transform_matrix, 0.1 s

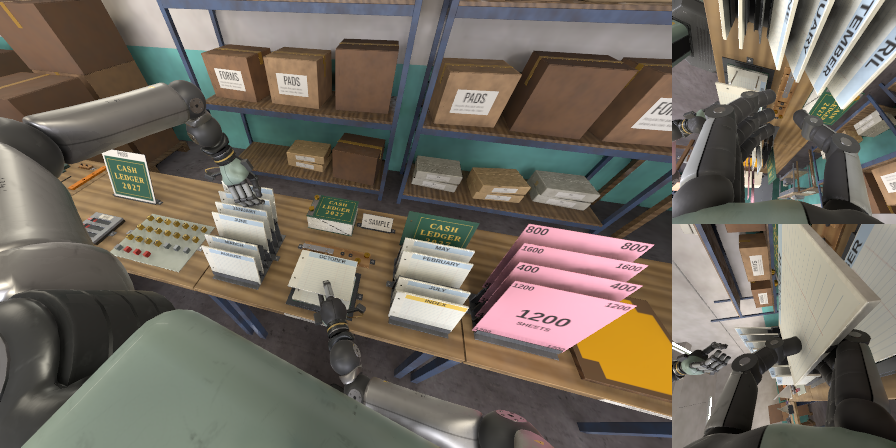R 426 208 139, 77 61 -18, -14 -11 -98, 0, tips 0 10 134, 23 27 148, 0 27 148, -23 27 147. L 517 495 333, 13 -27 -95, 93 36 2, 21, tips 0 20 145, 23 -18 147, 0 -18 146, -23 -18 146. Base. Camera 126 36 819, 60 27 -75, 41 -91 0
right matrix: 0.624 -0.144 0.768 0.426 -0.781 -0.112 0.614 0.208 -0.002 -0.983 -0.183 0.139; gripper: 0.000; thumb: 0.000 0.010 0.134; index: 0.023 0.027 0.148; middle: 0.000 0.027 0.148; ring: -0.023 0.027 0.147
left matrix: -0.340 0.932 0.126 0.517 0.892 0.362 -0.270 0.495 -0.297 0.021 -0.955 0.333; gripper: 0.021; thumb: 0.000 0.020 0.145; index: 0.023 -0.018 0.147; middle: 0.000 -0.018 0.146; ring: -0.023 -0.018 0.146
base: 0.000 0.000 0.000

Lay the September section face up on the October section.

right matrix: 0.618 -0.143 0.773 0.426 -0.786 -0.118 0.607 0.209 0.005 -0.983 -0.185 0.134; thumb: 0.000 0.021 0.125; index: 0.023 0.016 0.146; middle: 0.000 0.015 0.145; ring: -0.023 0.015 0.144
left matrix: -0.305 0.940 0.155 0.527 0.918 0.333 -0.216 0.520 -0.254 0.077 -0.964 0.329; gripper: 0.020; index: 0.023 -0.018 0.146
